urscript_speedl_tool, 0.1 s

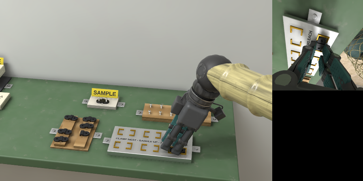R 97 692 834, -37 93 4, -15 -1 -99, 17. Camera 1533, 0 54 84, 100 0 0

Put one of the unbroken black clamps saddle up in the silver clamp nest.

speedl(in_tool([0.000, 0.000, 0.000, 0.00, 0.00, 0.00]), a=5)
rq_move(192)
